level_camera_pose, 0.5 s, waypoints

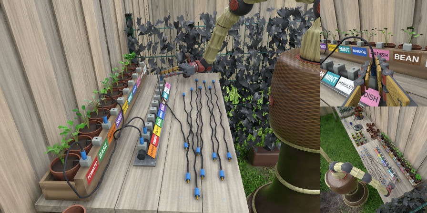R -18 498 1368, -92 3 -39, -39 -2 92, 12. Base. Camera 579, -3 45 89, 100 7 0
R495625592408503461461498592012 B500500500

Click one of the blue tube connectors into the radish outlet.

R495626592408504461461499592000
